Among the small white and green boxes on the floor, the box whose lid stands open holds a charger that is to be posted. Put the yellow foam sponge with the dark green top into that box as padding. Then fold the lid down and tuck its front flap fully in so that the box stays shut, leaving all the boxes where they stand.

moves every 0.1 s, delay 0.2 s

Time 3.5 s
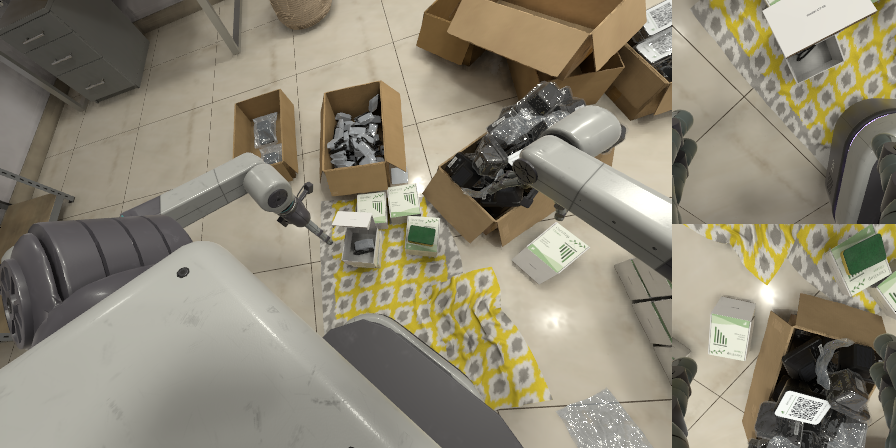C564 R571671322500600500422500562126t500425646i512574647m488574647e595586232 L435671319500600500578500438126t500575645i512426647m488426647e364575269

R500498499 L500498499
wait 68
R500501499e496506500 L500500499e500499507
R499510498e493527497 L499507498e499495518
R498521497499500501500e491550494 L498517498499500501500e500497525
R498528497e492562494 L499524498e502504524
R500524500e493561495 L501523500e503511516
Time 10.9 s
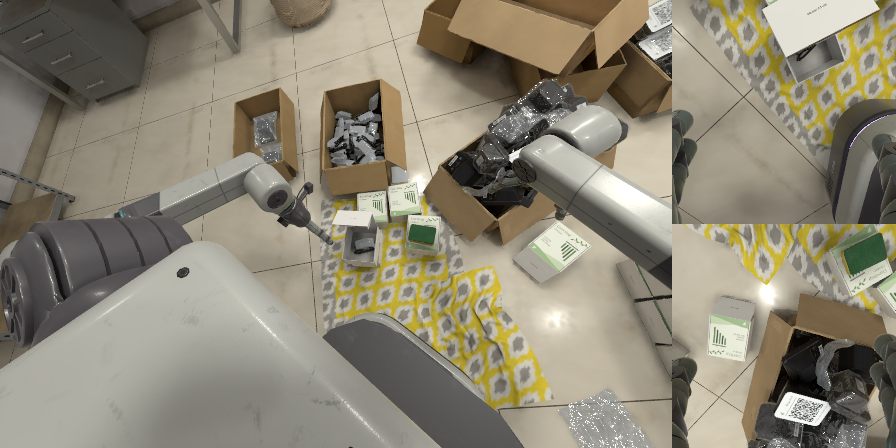C565 R569672320499600499421500562126t500425646i512574647m488574647e592592229 L433671317499600499579500438126t500575645i512426647m488426647e363569272

R502515501501500499500e495554496 L501517500e503513506
R502503501e492540497 L501508500501500499500
R502495500501500499500e490520499 L501499500502500499500
Re491504501
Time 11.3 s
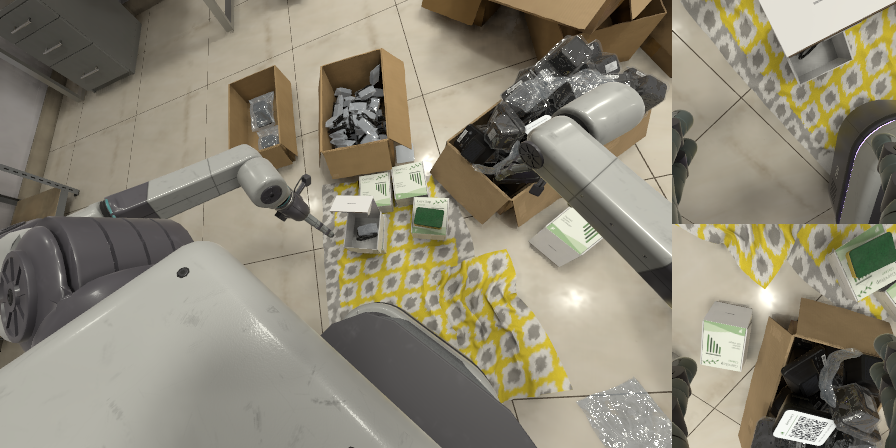C566 R562665314499600499420500560126t500425646i512574647m488574647e584600221 L426664308499600499580500440126t500575645i512426647m488426647e357559264

R499498499
R499502499
L500500500
hold
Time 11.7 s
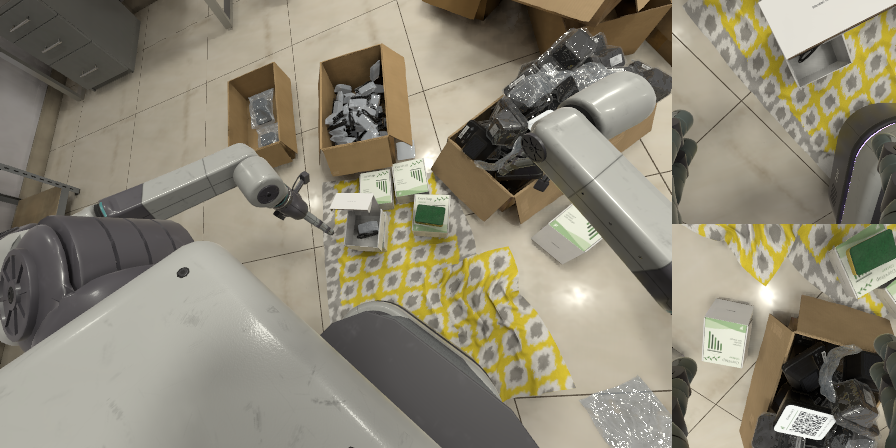C565 R563664315500600500420500560126t500425646i512574647m488574647e583601221 L427664309500600500580500440126t500575645i512426647m488426647e358559264

hold
hold
hold
hold
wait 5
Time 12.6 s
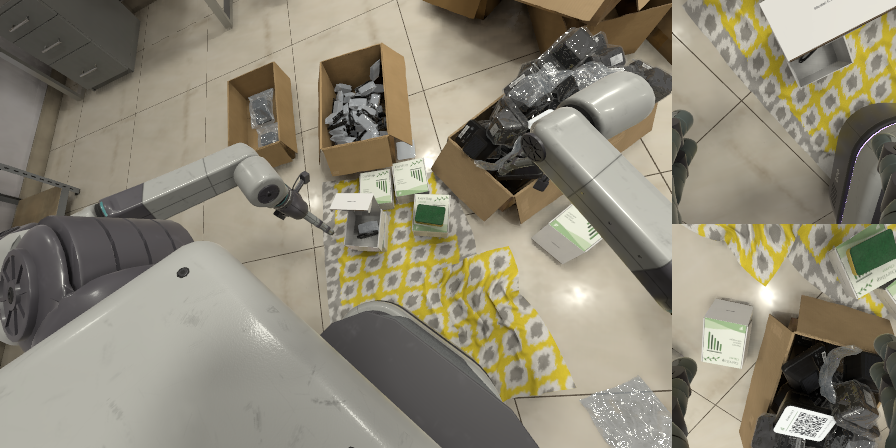C565 R563664315500600500420500560126t500425646i512574647m488574647e583601221 L427664309500600500580500440126t500575645i512426647m488426647e358559264

hold
hold
hold
hold
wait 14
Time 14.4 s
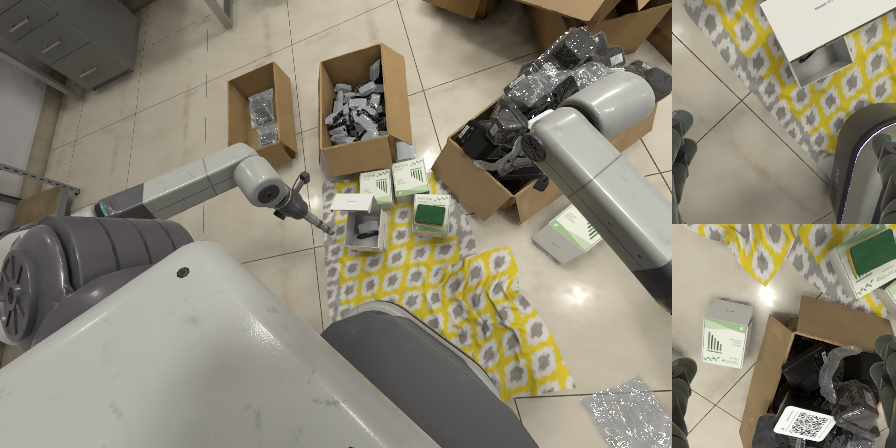C565 R563664315500600499420500560126t500425646i512574647m488574647e583601221 L427664309500600500580500440126t500575645i512426647m488426647e358559264

hold
hold
hold
hold
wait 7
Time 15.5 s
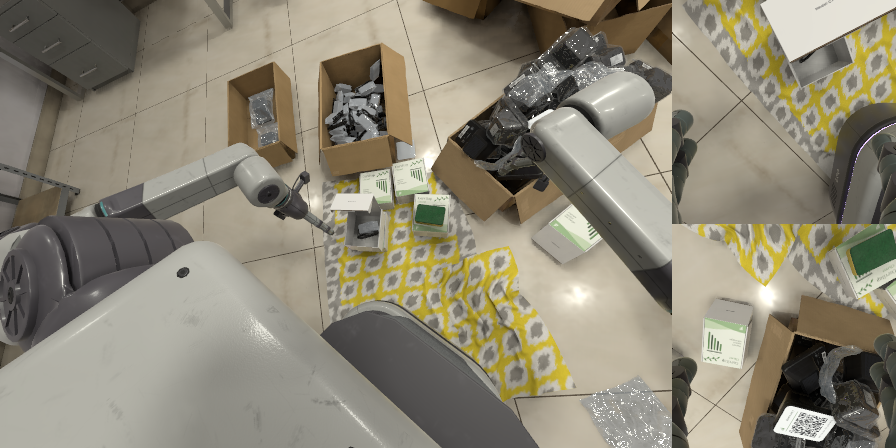C565 R563664315500600499420500560126t500425646i512574647m488574647e583601221 L427664309500600500580500440126t500575645i512426647m488426647e358559264

hold
hold
hold
hold
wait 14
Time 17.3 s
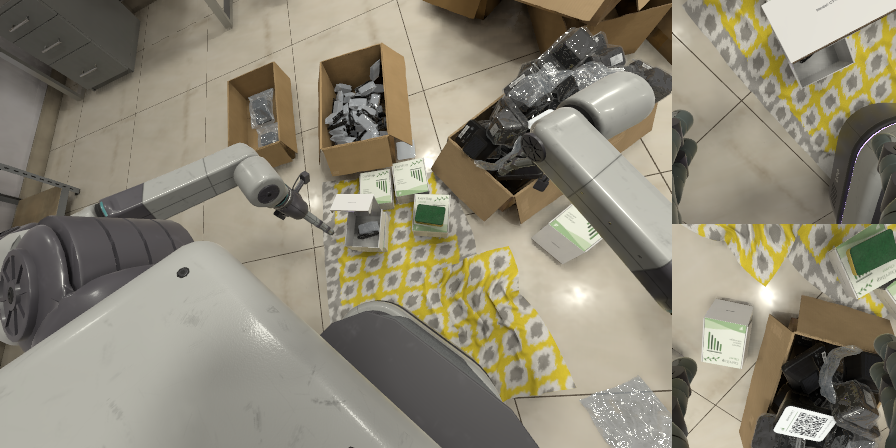C565 R563664315500600499420500560126t500425646i512574647m488574647e583601221 L427664309500600500580500440126t500575645i512426647m488426647e358559264

hold
hold
hold
hold
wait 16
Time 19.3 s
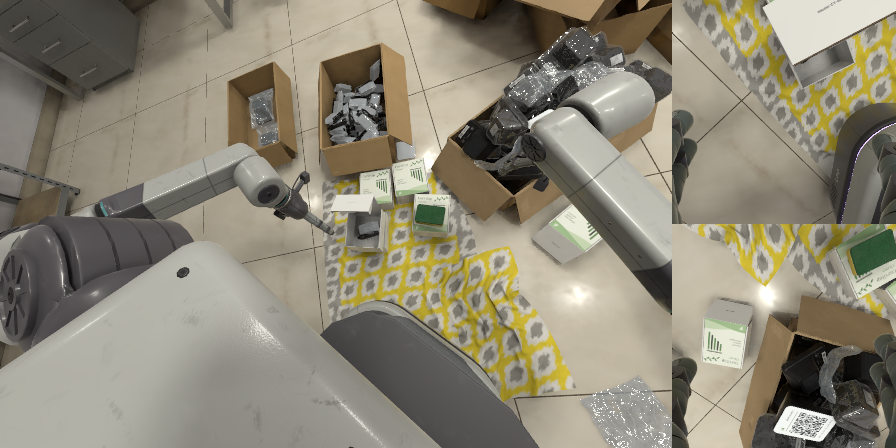C565 R563664315500600499420500560126t500425646i512574647m488574647e583601221 L427664309500600500580500440126t500575645i512426647m488426647e358559264

hold
hold
hold
hold
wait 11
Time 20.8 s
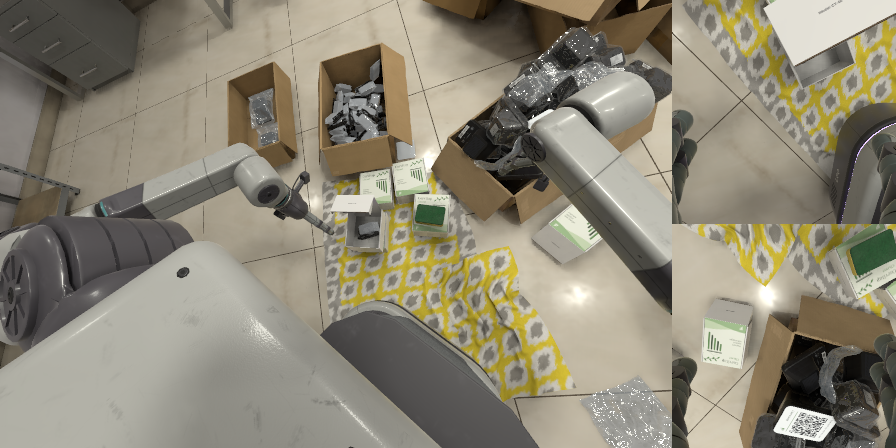C565 R563664315500600499420500560126t500425646i512574647m488574647e583601221 L427664309500600500580500440126t500575645i512426647m488426647e358559264

hold
hold
hold
hold
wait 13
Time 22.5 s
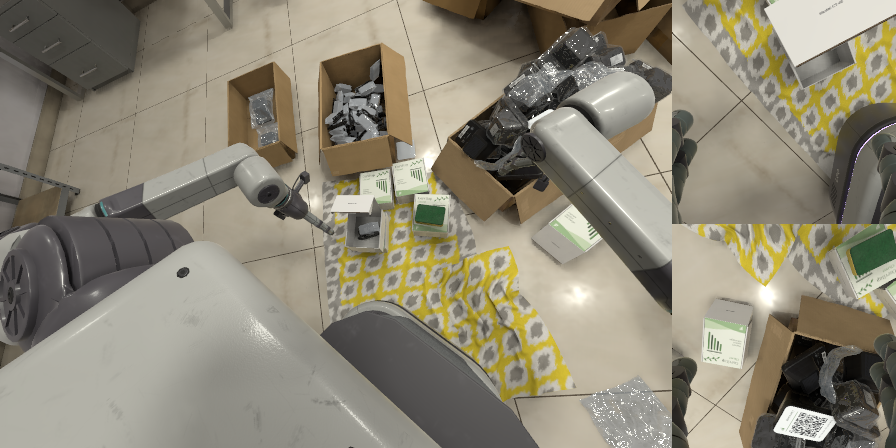C565 R563664315500600499420500560126t500425646i512574647m488574647e583601221 L427664309500600500580500440126t500575645i512426647m488426647e358559264

hold
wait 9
L501498499500499500500
L503499498499497499500e501501507
L507500496499495497500e501501506
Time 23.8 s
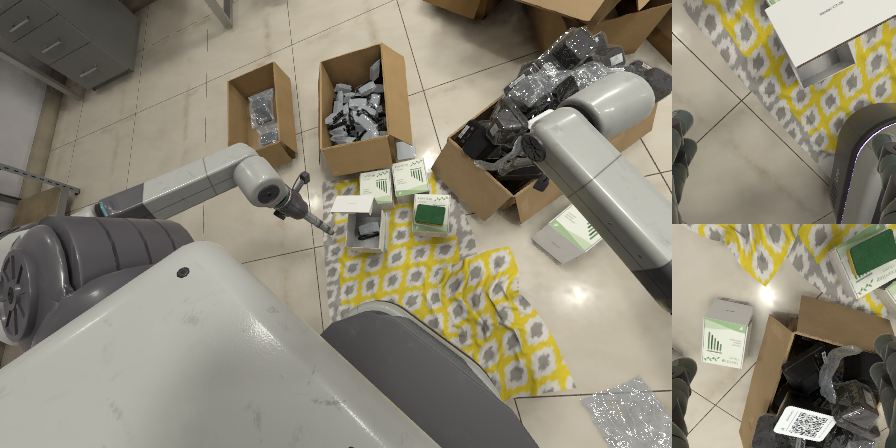C565 R563664315500600499420500560126t500425646i512574647m488574647e583601221 L427664309500600500580500440126t500575645i512426647m488426647e358559264

L511501494498491495500e501503504
L516502492497487493500e502506503
L521503490496483491500e501507501
L525502488495480490500e503508503
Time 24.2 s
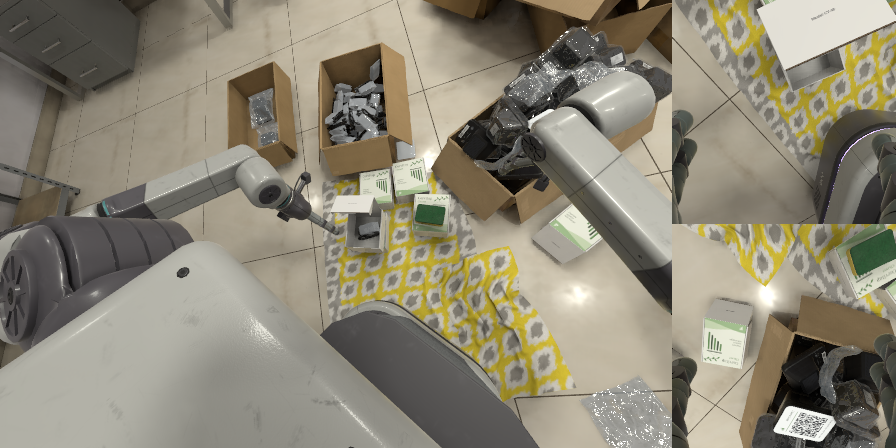C565 R563664315500600499420500560126t500425646i512574647m488574647e583601221 L431665306506600497587493450126t500575645i512426647m488426647e358560265

L529502487493477489500e503510503
L532501487491473488500e503511502
L535500486489469487500e504511503
L538498487487467486500e504512502
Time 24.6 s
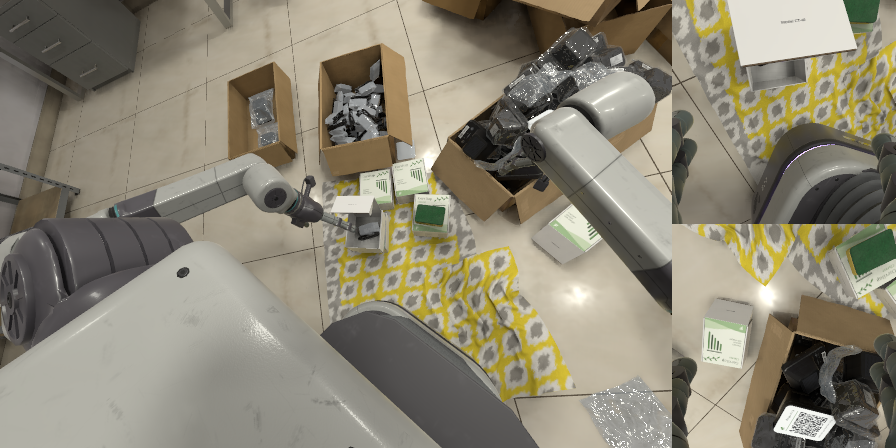C565 R563664315500600499420500560126t500425646i512574647m488574647e583601221 L443667302523597493595476482126t500575645i512426647m488426647e359563265

L539497487484464486500e505513503
L540496489481462486500e505515501
L540494491479460486500e505514501
L540494492476458487500e506515503
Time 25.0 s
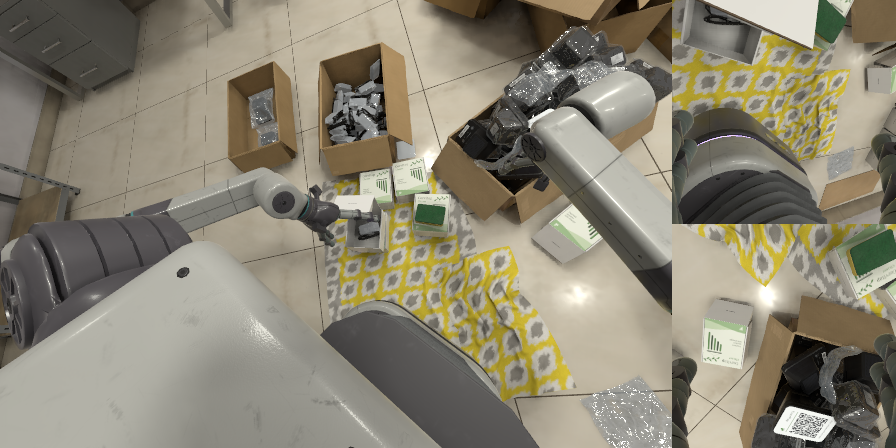C565 R563664315500600499420500560126t500425646i512574647m488574647e583601221 L460666297545589489585461536126t500575645i512426647m488426647e360568265

L539493494473457487500e507515504
L537492497469456487500e507516503
L533494499467456488500e508517502
L531495501466457489500e508517502
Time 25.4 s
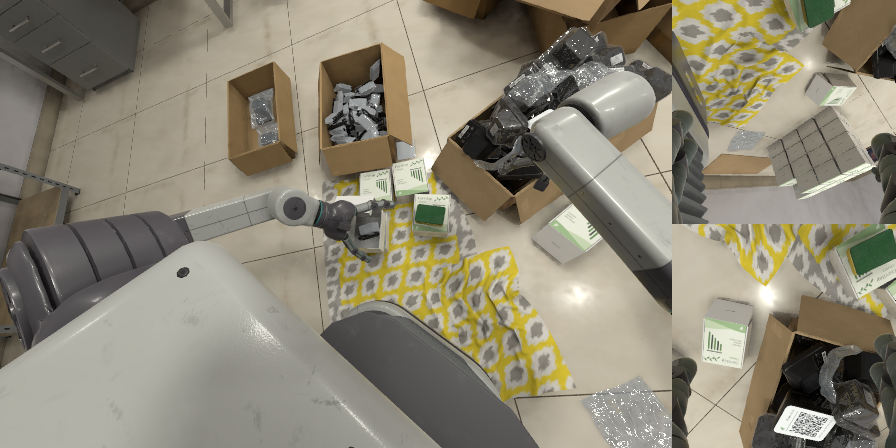C565 R563664315500600500420500560126t500425646i512574647m488574647e583601221 L477664295566574492539475589126t500575645i512426647m488426647e363574266

L528497503464457490500e508516502
L523500504463458491500e509516502
L520503505462458491500e509516503
L517506505462459491500e509516503
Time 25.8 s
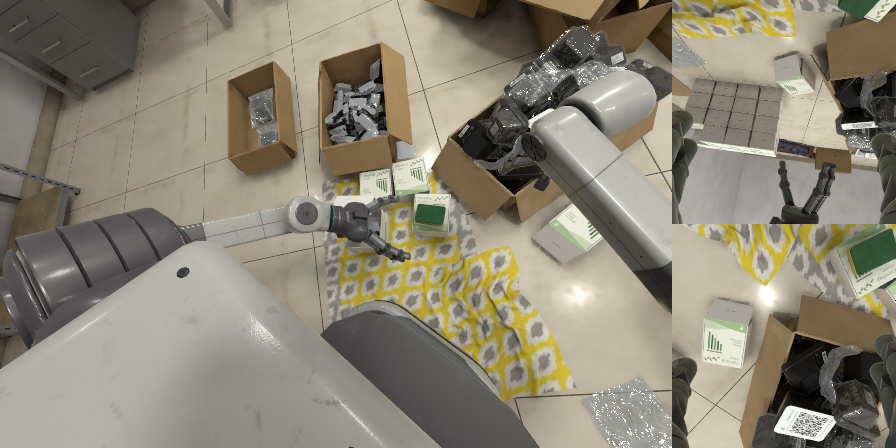C565 R563664315500600500420500560126t500425646i512574647m488574647e583601221 L488663296578563502479523595126t500575645i512426647m488426647e366580267

L513509505462461492500e509515504
L510511504463462493500e509513505
L506515502464463494500e510512506
L503517501465465495500e509511506
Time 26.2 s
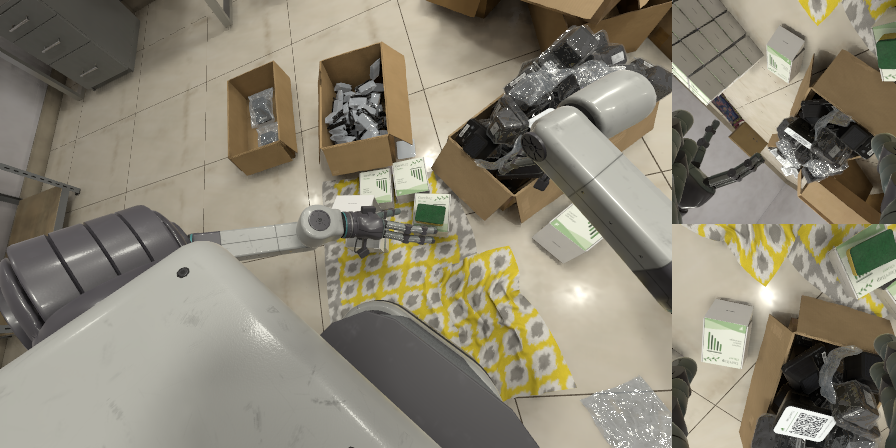C565 R563664315500600499420500560126t500425646i512574647m488574647e583601221 L494666299580558515442568545126t500575645i512426647m488426647e369585268

L501518500467467495500e509511507
L499520498470469496500e509510508
L498520497472470497500e508509508
L496518495475473498500e508508508
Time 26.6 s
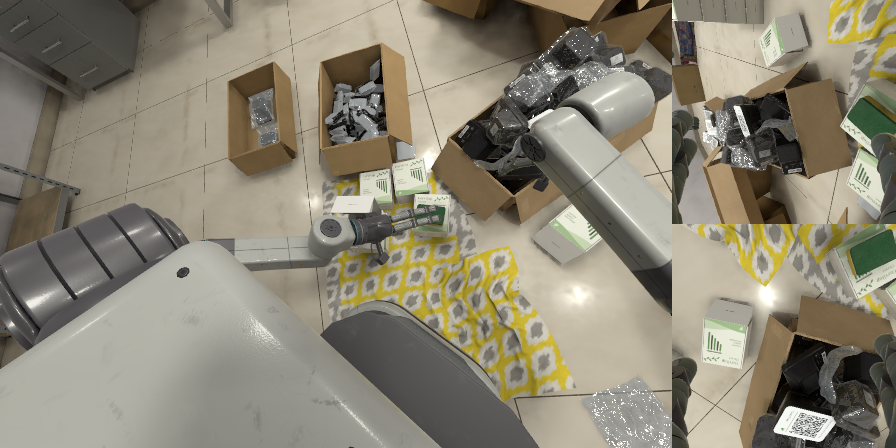C565 R563664315500600499420500560126t500425646i512574647m488574647e583601221 L495675300575562524441578480126t500575645i512426647m488426647e372589269

L495518494478476499500e507507508
L495516495481478499500e507506507
L495515495484480499500e506505506
L494512495486483500500e505504506
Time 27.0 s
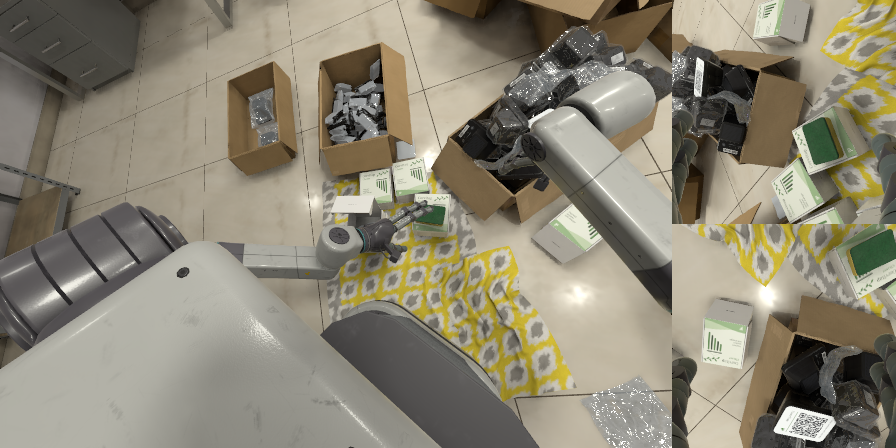C565 R563664315500600500420500560126t500425646i512574647m488574647e583601221 L493684298566569528461564434126t500575645i512426647m488426647e375592271

L495510495489487500500e504504505
L496508495492490500500e504503504
L497505497495493501500
L498501498497496501500
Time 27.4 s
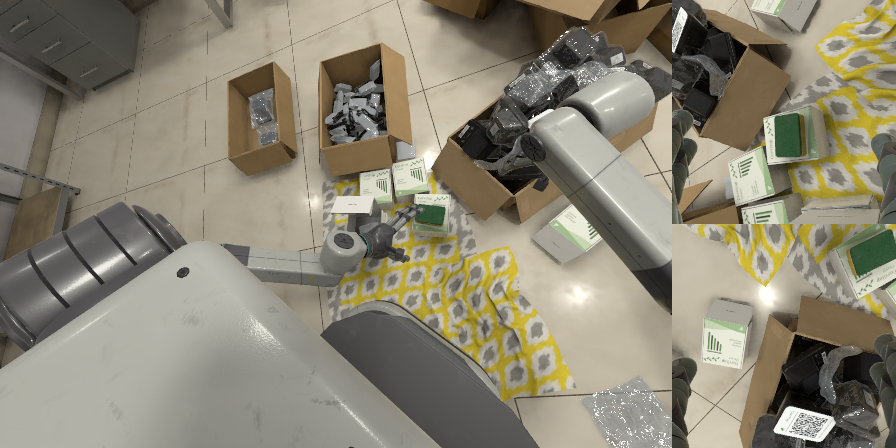C565 R563664315500600499420500560126t500425646i512574647m488574647e582601221 L491688296561573529474554420126t500575645i512426647m488426647e376594272

L499500499498498500500
L500499499
hold
hold
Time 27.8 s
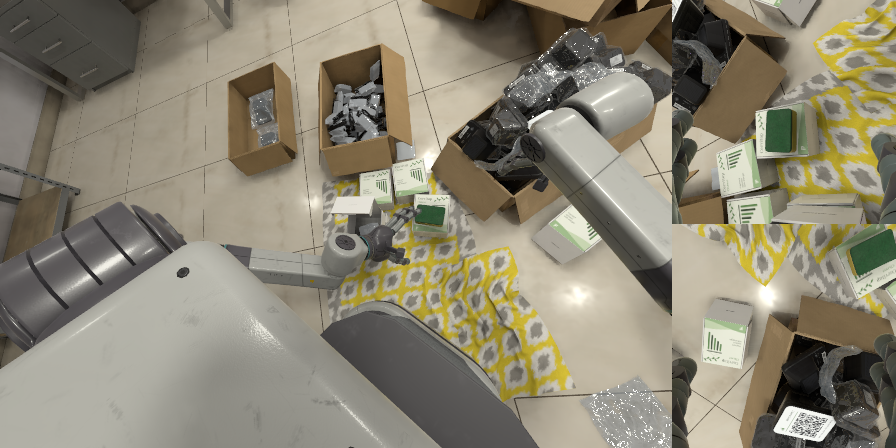C565 R563664315500600499420500560126t500425646i512574647m488574647e582601221 L491689296560575529477551417126t500575645i512426647m488426647e377594273

hold
hold
L500498499
L500497499
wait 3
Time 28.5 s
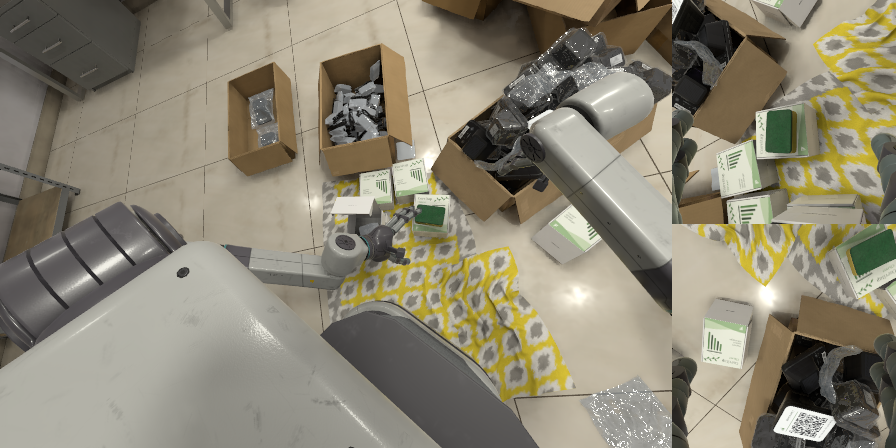C565 R563664315500600499420500560126t500425646i512574647m488574647e583601221 L491689296560575529477551417126t500575645i512426647m488426647e377594273

hold
L504505507499499504500t500497500i500503500m500503500
L510511515497498509500t500494502i500505502m500505502
L515517524495496513500t500498500i500502500m500502500
L516521526493496516500t500494502i500505501m500505501
L517523528492495517500t500487504i500510503m500510503
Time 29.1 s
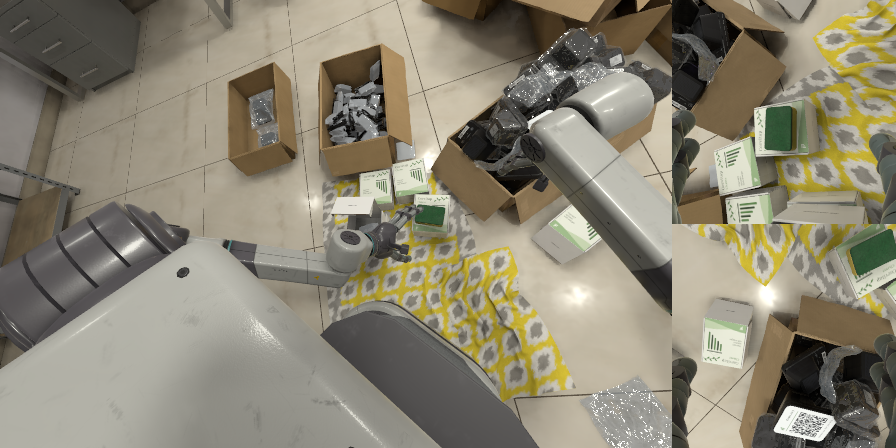C565 R563664315500600499420500560126t500425646i512574647m488574647e583601221 L493693300553580528475547415126t500572646i512429647m488429647e383598281

L519524530492495519500t500498500i500501500m500501500
L519524529492495519500t500505498i500496499m500496499e550521525
L519524529492495518500e554519522
L517525528492495518500m500496498
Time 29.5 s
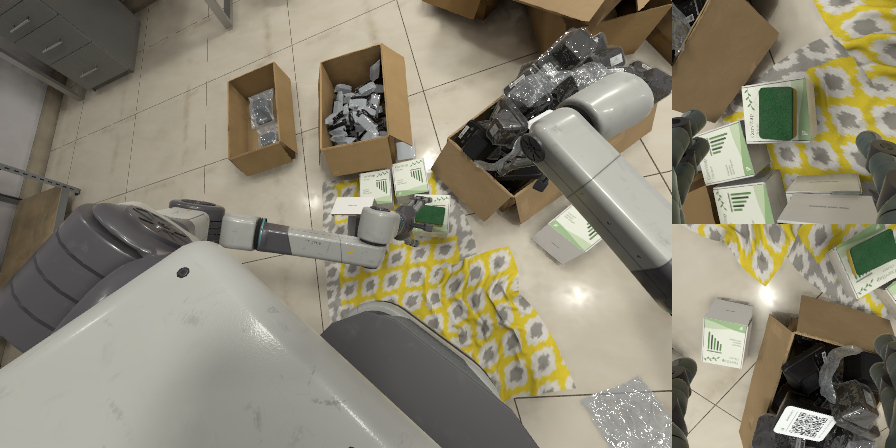C565 R563664315500600499420500560126t500425646i512574647m488574647e582601221 L500703312531593522471531409113t500565648i512435649m488435649e400606291

L516524524492496517500
L513522519493496515500
L510520514495496513500
L507517510496497511500
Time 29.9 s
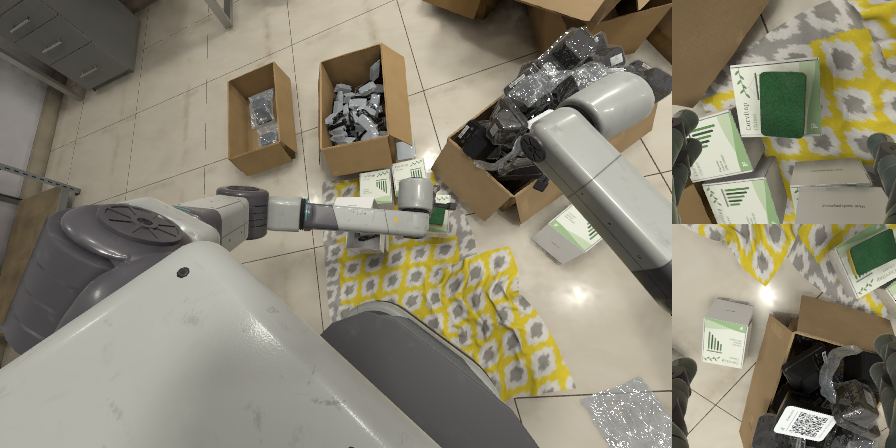C565 R563664315500600499420500560126t500425646i512574647m488574647e582601221 L506714323506599512472513405126t500572646i512429647m488430647e422612296

L505513507497498509500
L502507504498498505500
hold
hold
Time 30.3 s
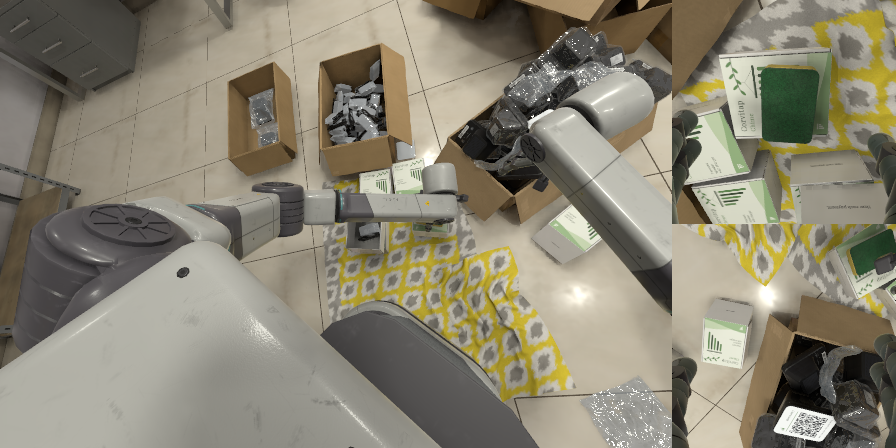C565 R563664315500600499420500560126t500425646i512574647m488574647e582601221 L508722326491599506474504403126t500572646i512429647m488429646e435614296

L500498500
hold
hold
L498508499t500497500i500501499m500503500
L497518498500501500500t500491500i500507499m500509500
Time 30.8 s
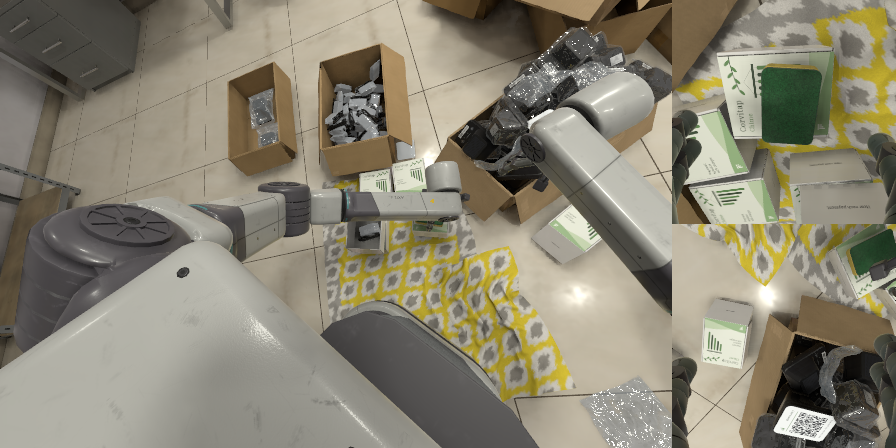C565 R563664315500600500420500560126t500425646i512574647m488574647e582601221 L508722327491599506475503403126t500572646i512429647m488429646e435614296

L496526496t500488500i500511500m500512500
L497528497t500489500i500511500m500512500
L496526498t500492500i500512500m500512500
L497523500t500495500i500511500m500512500e524503494
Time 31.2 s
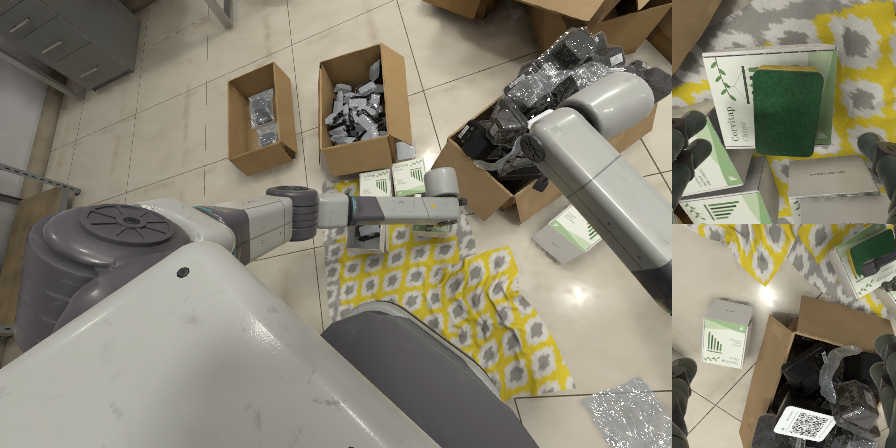C565 R562664315500600499420500560126t500425646i512574647m488574647e582601221 L507734326491599506474503403102t500560646i512440647m488442647e441616293

L497519500t500496500i500511500m500512500
L498515501t500495500i500512500m500512500
L498510500t500493500i500512500m500512500
L499505500t500492500i500512500m500512500
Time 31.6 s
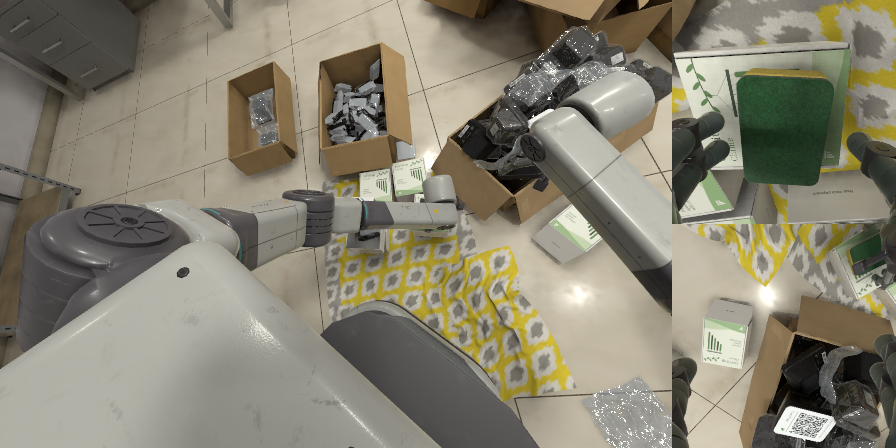C565 R562664315500600499420500560126t500425646i512574647m488574647e582601221 L506741326491599506474503403085t500555646i512452647m488454647e449617290

Lt500491500i500510500m500505500
Lt500491500i500505500m500505500
Lt500491500i500504500
Lt500491500
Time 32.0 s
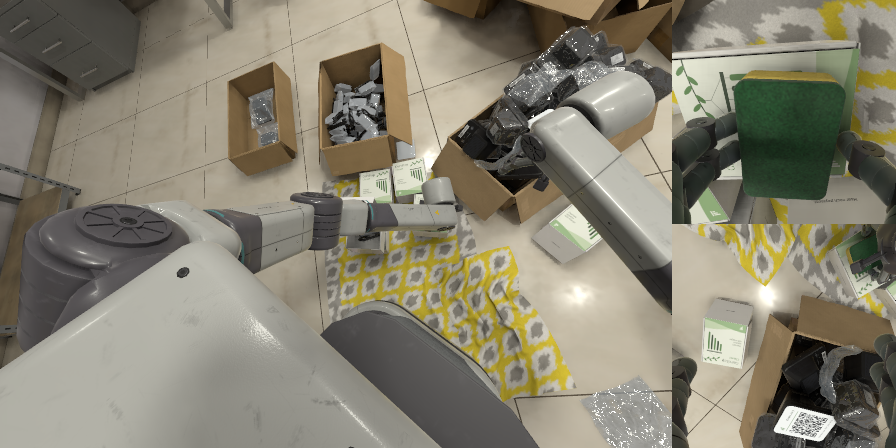C565 R562664315500600500420500560126t500425646i512574647m488574647e582601221 L506743326491599506474503403065t500545646i512463647m488463647e451617289

Lt500500499
L500498500t500497499i500505499m500505499
Li500506499
hold
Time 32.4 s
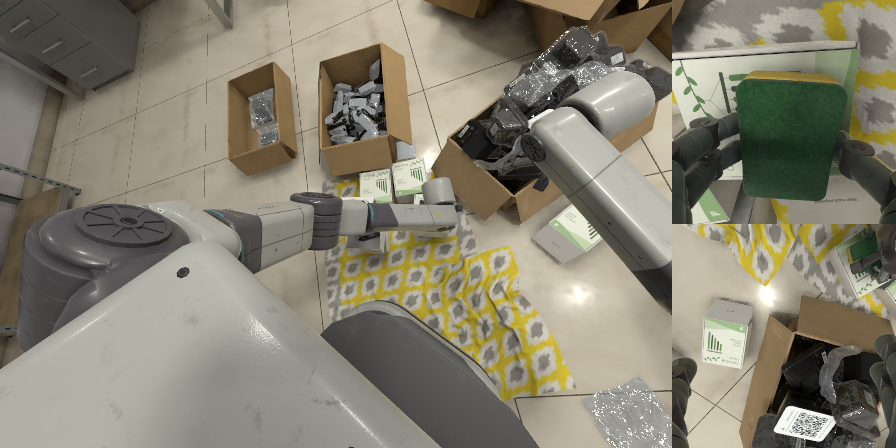C565 R562664315500600500420500560126t500425646i512574647m488574647e582601221 L506743326491599506474503403061t500542646i512464647m488465647e451617289

Lm500504500
L499491499501501500500t500496500
L499479499501502500500i500503500
L498465499502503500500m500503500
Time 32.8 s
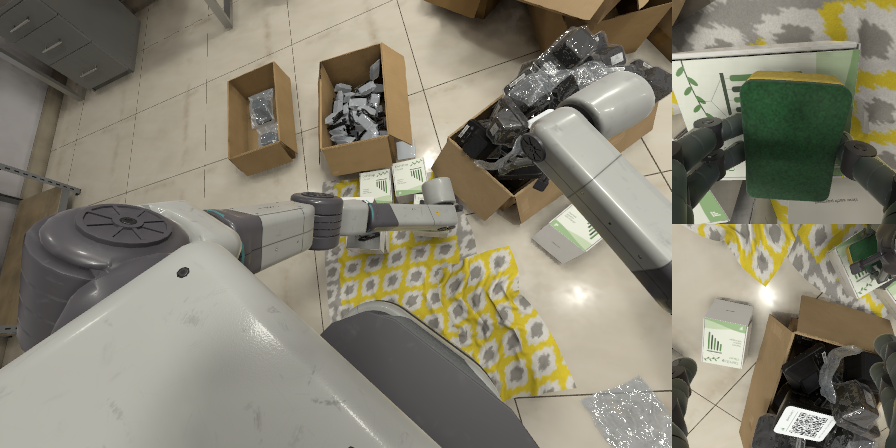C565 R562664315500600500420500560126t500425646i512574647m488574647e582601221 L506742326491599506474504404057t500542645i512467646m488468646e450617290

L497456498502505500500t500496500i500504500
L490453492503508500500m500503500e457491515
L479457483504511501500e452489512
L469467474505513501500t500496500m500504500e450488505
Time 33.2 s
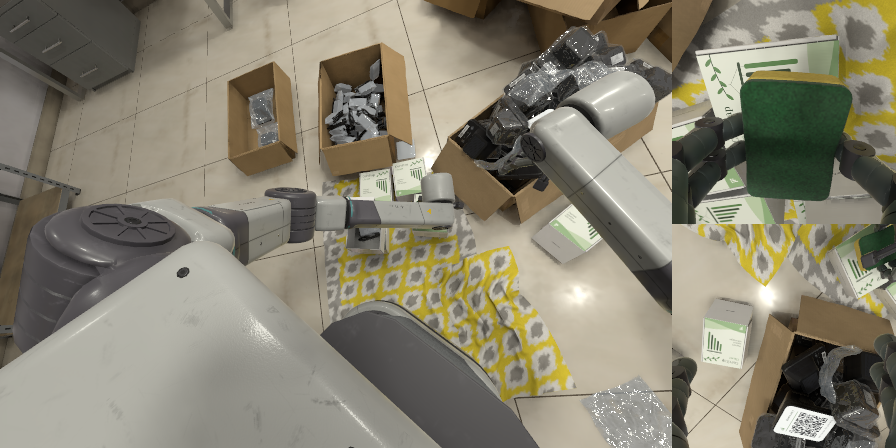C565 R562664315500600500420500560126t500425646i512574647m488574647e582601221 L503724324492599511465508407055t500541646i512468647m488468647e433615295

L462478468506514500500e451488499
L458485466506514500500e455487497
L456489465506514501500t500496499i500504499e457486496
L457490465506514501500e461484495
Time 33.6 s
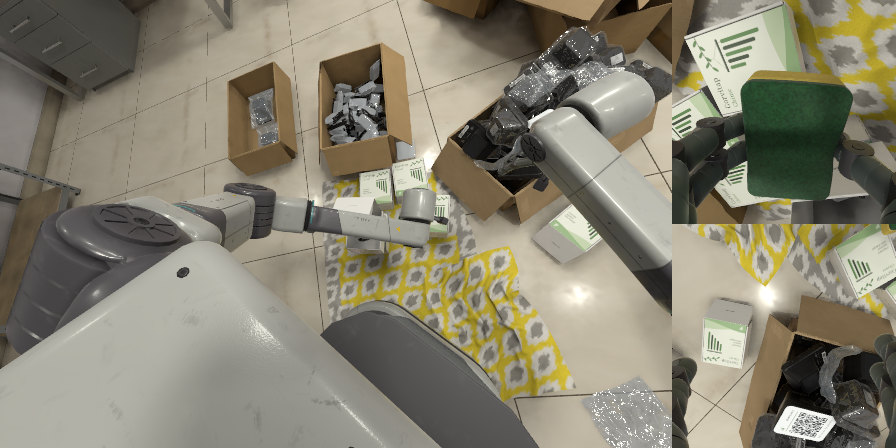C565 R563664315500600500420500560126t500425646i512574647m488574647e582601221 L490716314494598519450514415054t500540646i512469647m488469647e412609296

L457490465506514500500e464483494
L456490467506514500500t500496500e466481495
L453492469506515500500m500503499e467479496
L454495482506513500500e472478499
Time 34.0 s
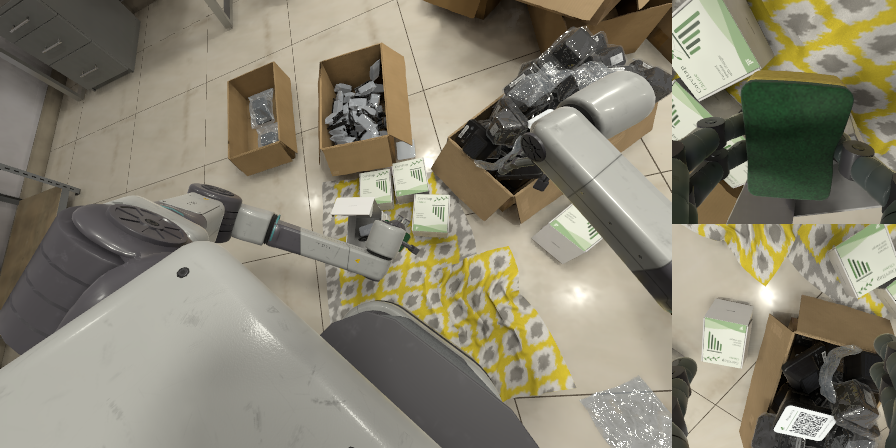C565 R563664315500600500420500560126t500425646i512574647m488574647e582601221 L473712300499596528434520428053t500540645i512469646m488470647e396602294

L455499499505510500500
L463503515503507500500i500503500
L473505524
L483505526501501500500
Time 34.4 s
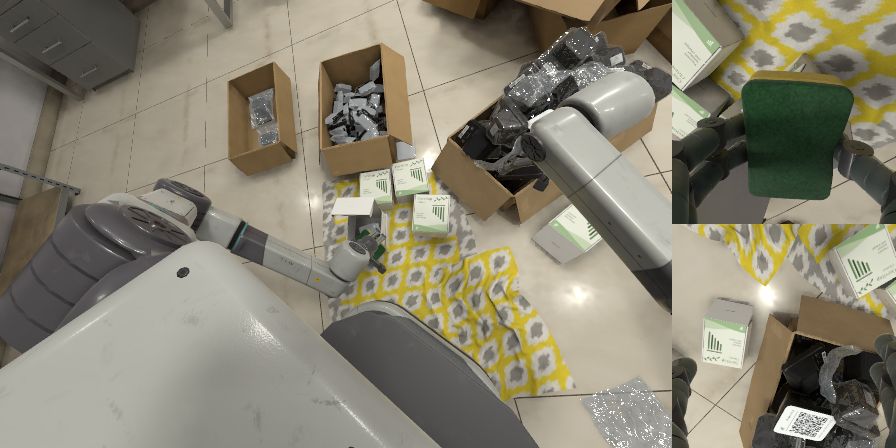C565 R563664315500600500420500560126t500425646i512574647m488574647e583601221 L455712299504594535424525440053t500540645i512469646m488470646e386592295

L487505523
L491503516
L496500507
hold
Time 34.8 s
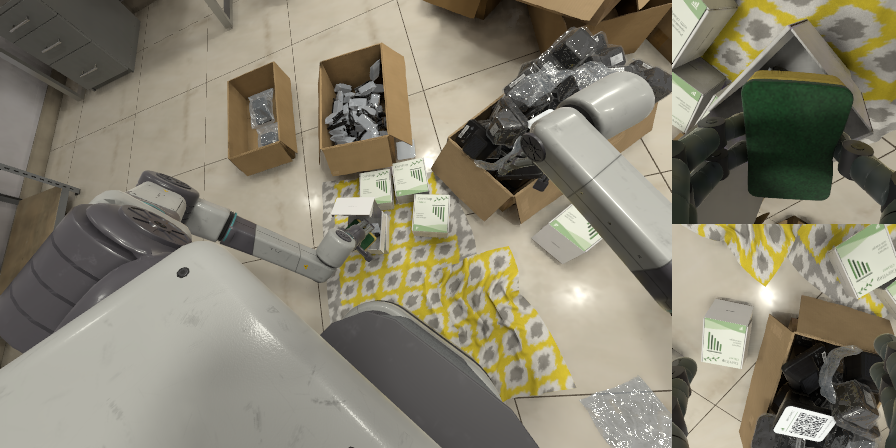C565 R563664315500600499420500560126t500425646i512574647m488574647e583601221 L450714307504594535423525441053t500540646i512469647m488470646e384589296

hold
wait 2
L501506500502501501500
L502514502504502501500
L502519504503502500500e512516496
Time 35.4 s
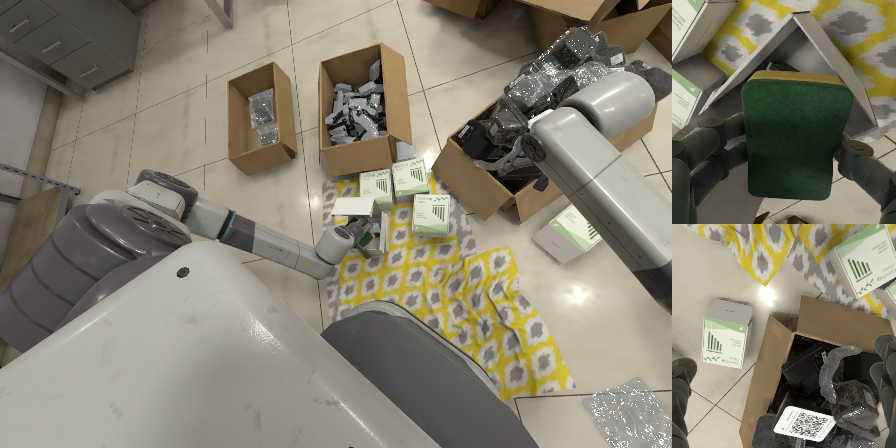C565 R563664315500600499420500560126t500425646i512574647m488574647e583601221 L449715308504593535423525441053t500540646i512469647m488470646e385590296

L501520507502501500500e512514498
L501521508
L502522508
L501520508
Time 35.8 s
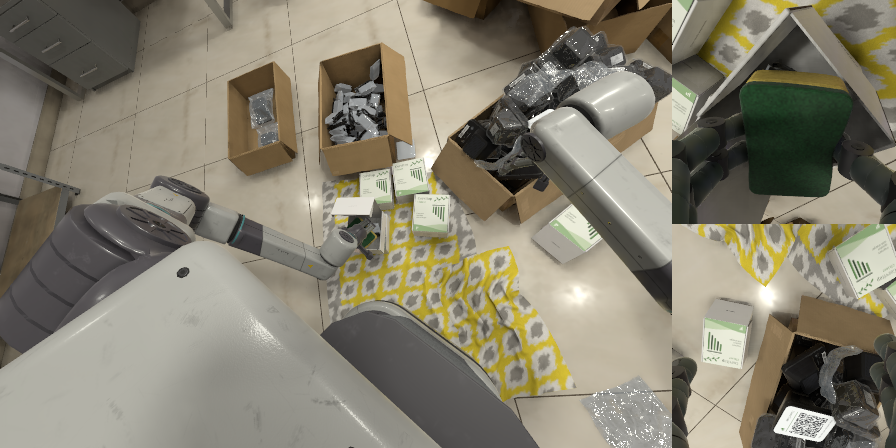C565 R563664315500600499420500560126t500425646i512574647m488574647e583601221 L450723310504592539422527444053t500540646i512469647m488470646e389596294

L501519508
L501516506
L501512505
L500506502
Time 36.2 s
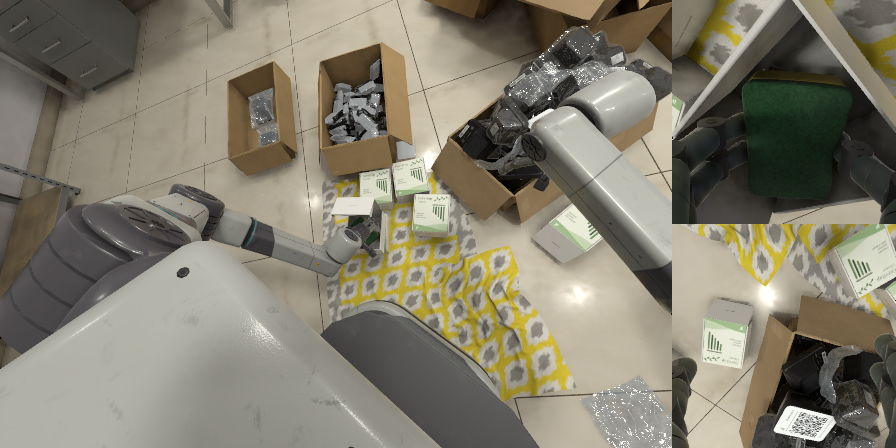C565 R563664315500600499420500560126t500425646i512574647m488574647e583601221 L451733314504592539422527444053t500540646i512469647m488470646e394601292

hold
L499499500
hold
hold
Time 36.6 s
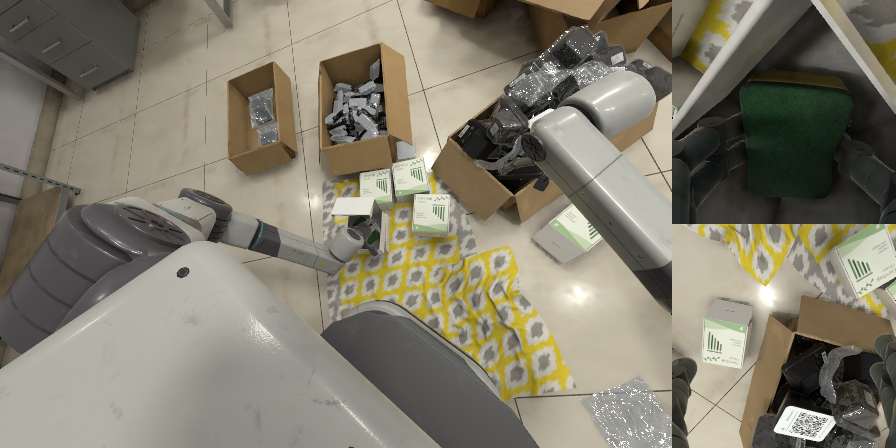C565 R563664315500600500420500560126t500425646i512574647m488574647e583601221 L451735314504592539422527444053t500539646i512469647m488470646e395602291

Lt500498500i500501500m500501500
Lt500502500i500494500m500494500
Lt500506500i500487500m500487500
Lt500507500i500486500m500485500
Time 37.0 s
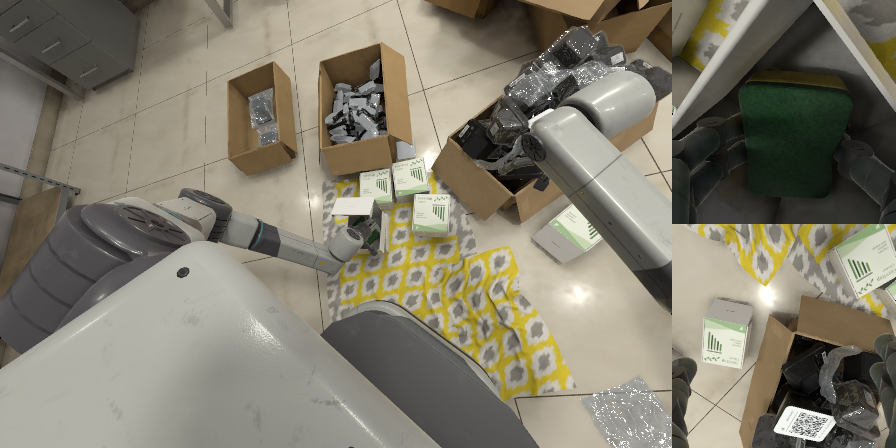C565 R563664315500600499420500560126t500425646i512574647m488574647e583601221 L450735314504592539422527444055t500540646i512468647m488468647e395602291

Lt500507500i500488500m500487500
Lt500504500i500494500m500493500
Lt500501500m500498500
hold
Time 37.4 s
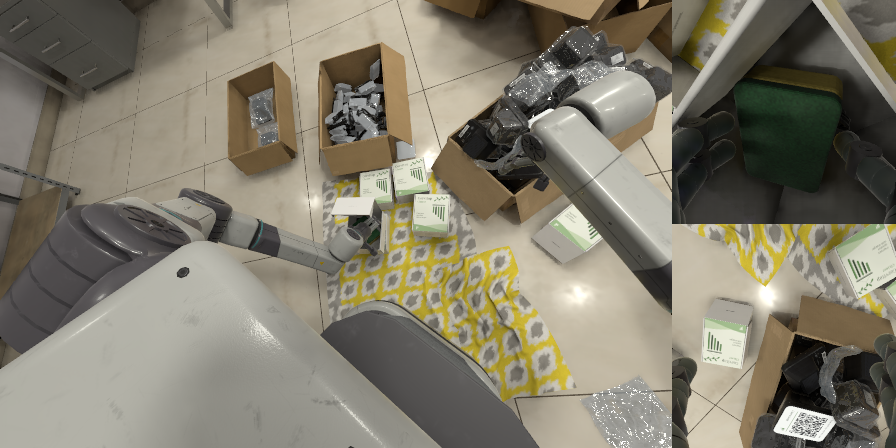C565 R563664315500600499420500560126t500425646i512574647m488574647e583601221 L450735314504592539422527444077t500548646i512454647m488453647e395602291

L500494498
L500487495
L499479493
L499473490e488485508
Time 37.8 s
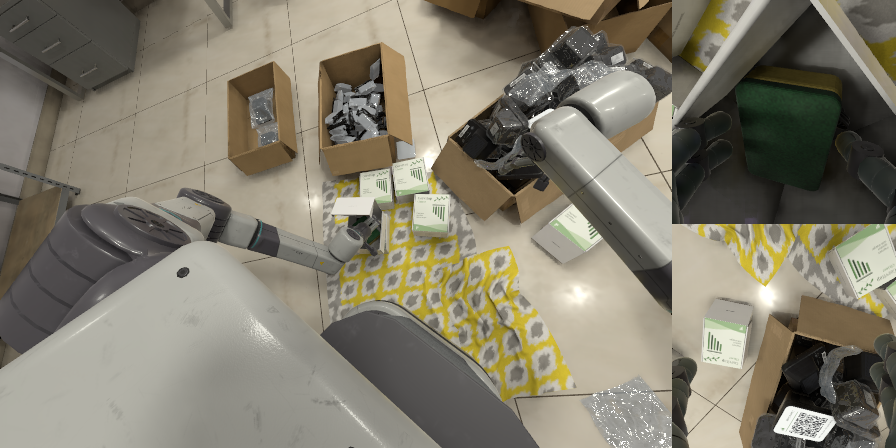C565 R563664315500600499420500560126t500425646i512574647m488574647e583601221 L450733314504592539422527444077t500548646i512454647m488453647e393601291

L498470489e487483509
L499469489e488483508
L499472490
L499474491
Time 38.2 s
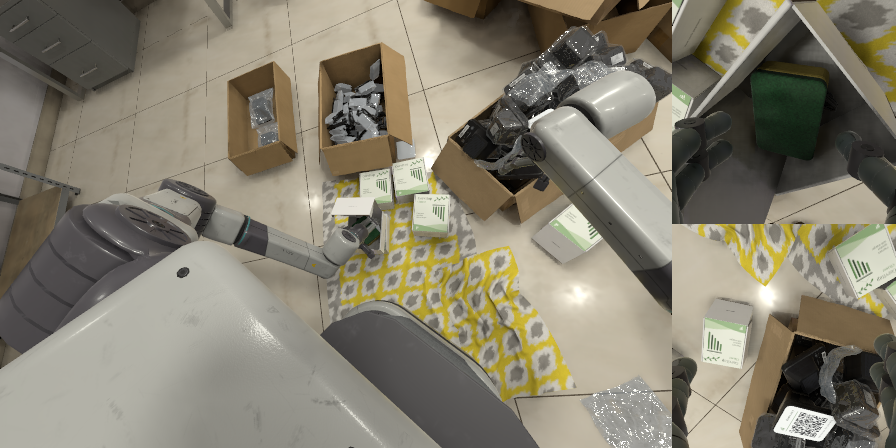C565 R563664315500600499420500560126t500425646i512574647m488574647e583601221 L450722310504592539422527444077t500548646i512454647m488453647e388594295

L499482493
L500490497
hold
hold
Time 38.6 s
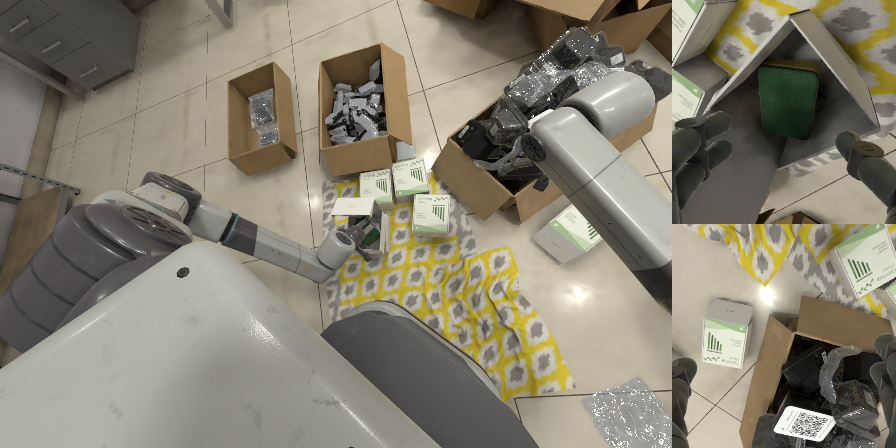C565 R563664315500600499420500560126t500425646i512574647m488574647e583601221 L450715307504592539422527444077t500548646i512454647m488453647e385590296

hold
hold
hold
hold
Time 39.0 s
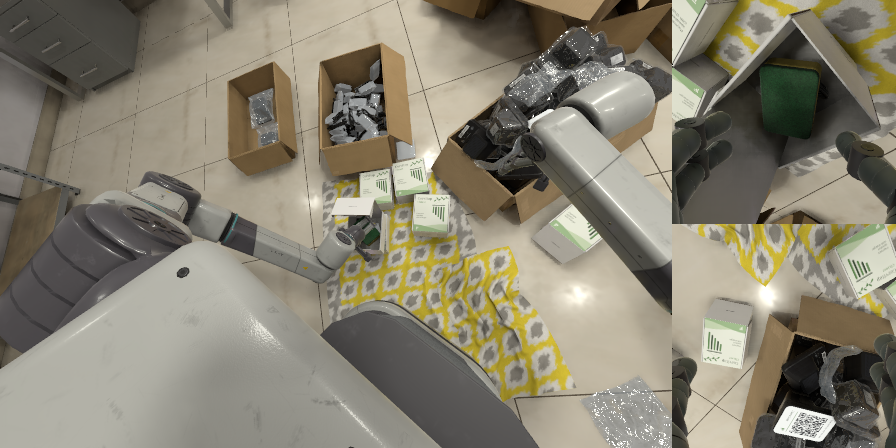C565 R563664315500600499420500560126t500425646i512574647m488574647e583601221 L450715307504592539422527444077t500548646i512454647m488453647e385590296

hold
L500498499
hold
hold
